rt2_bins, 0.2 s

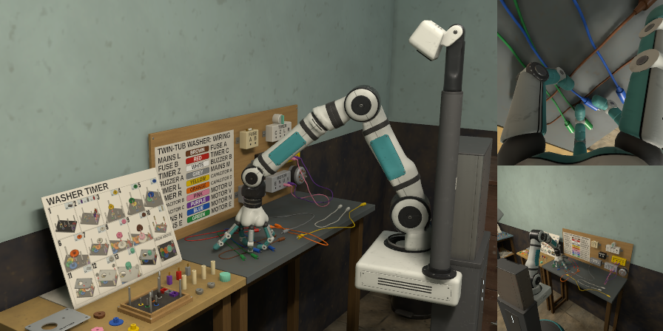R 551 82 6, 6 -4 -100, -86 51 -7, 39, tips 0 -28 133, 113 -37 129, 16 22 133, -16 22 132, -112 -36 130. Base. Camera -268 1811 721, 42 -88 -22, -90 -43 0

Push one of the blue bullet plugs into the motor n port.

0 128 128 124 128 128 128 192 128 128 128 128 128 128 128 128 128 128 128 128 128 128 128 128 128 128
